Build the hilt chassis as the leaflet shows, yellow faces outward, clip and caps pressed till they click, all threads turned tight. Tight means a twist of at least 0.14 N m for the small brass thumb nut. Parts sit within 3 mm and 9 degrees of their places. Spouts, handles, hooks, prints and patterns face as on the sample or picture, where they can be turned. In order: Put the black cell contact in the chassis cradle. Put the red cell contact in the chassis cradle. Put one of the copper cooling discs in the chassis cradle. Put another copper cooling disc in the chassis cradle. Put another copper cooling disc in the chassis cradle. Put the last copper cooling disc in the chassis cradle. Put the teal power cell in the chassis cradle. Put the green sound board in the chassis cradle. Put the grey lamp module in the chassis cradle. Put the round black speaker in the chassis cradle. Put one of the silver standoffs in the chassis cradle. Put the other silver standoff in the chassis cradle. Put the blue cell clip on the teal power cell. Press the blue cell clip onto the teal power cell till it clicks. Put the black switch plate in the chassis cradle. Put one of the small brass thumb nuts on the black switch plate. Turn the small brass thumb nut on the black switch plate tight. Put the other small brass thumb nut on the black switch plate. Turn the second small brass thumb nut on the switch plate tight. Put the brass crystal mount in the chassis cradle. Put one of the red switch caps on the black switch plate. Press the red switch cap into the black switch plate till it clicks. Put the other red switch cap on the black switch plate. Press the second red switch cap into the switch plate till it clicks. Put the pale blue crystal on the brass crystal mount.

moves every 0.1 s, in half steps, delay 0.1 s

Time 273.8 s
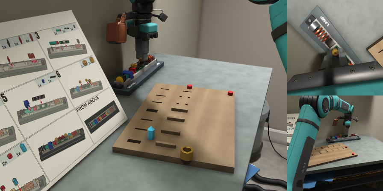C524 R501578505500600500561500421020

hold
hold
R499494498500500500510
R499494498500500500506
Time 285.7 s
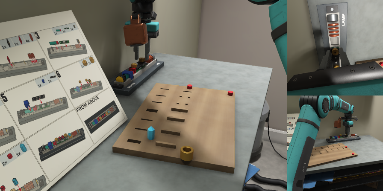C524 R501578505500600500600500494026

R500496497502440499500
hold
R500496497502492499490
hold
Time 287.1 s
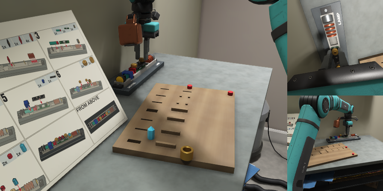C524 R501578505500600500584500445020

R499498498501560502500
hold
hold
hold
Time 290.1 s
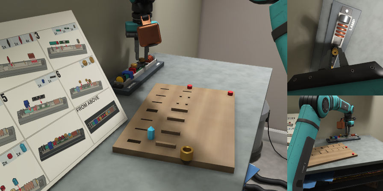C524 R501578505500600500600500496020

R499496498500640500500
R499496498500634500500
R500496500500600500500
R500496500500560500500
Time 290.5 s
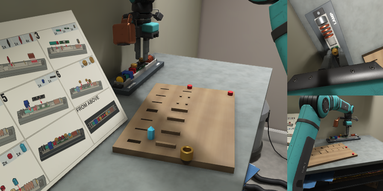C524 R501578505500600500573500432020

hold
hold
hold
hold
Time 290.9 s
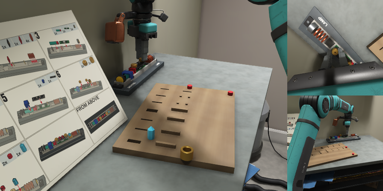C524 R501578505500600500560500420020

R499496498501500502510
R499496498501500502506
hold
R500496497
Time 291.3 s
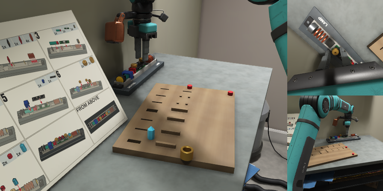C524 R501578505500600500559500419026

hold
hold
R500496497502492499500
R500496497502458499500
R500496497502416499500
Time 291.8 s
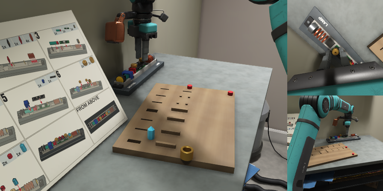C524 R501578505500600500563500422026

R500496497500384500500
R500498497499366498500
R500498497499360498500
R500498497499364498500
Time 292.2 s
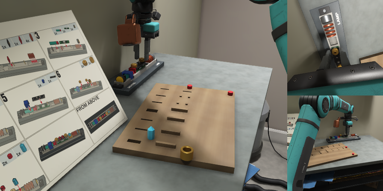C524 R501578505500600500597500476026

R500496497500400500500
R500496497500440500500
hold
R499496498500492500490
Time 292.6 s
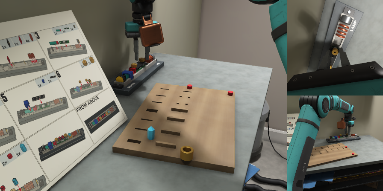C524 R501578505500600500598500519026

hold
hold
hold
R502496499500508500500
R502496499500542500500
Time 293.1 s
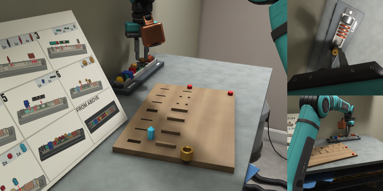C524 R501578505500600500598500519020

R502496499502582499500
R500496497502616499500
R499496498502634499500
R499496498500640500500
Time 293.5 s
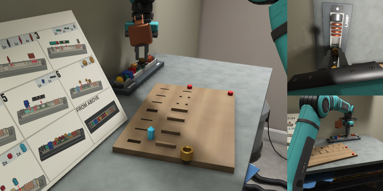C524 R501578505500600500596500470020

R499496498501634502500
R499496498501600502500
R500496500501560502500
hold
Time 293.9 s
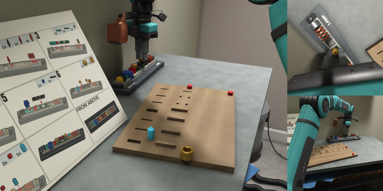C524 R501578505500600500563499422020

hold
hold
hold
R499496498502500499510
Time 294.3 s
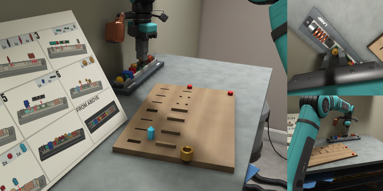C524 R501578505500600499559500419020

R499496498502498499506
hold
hold
R500496497501500502500
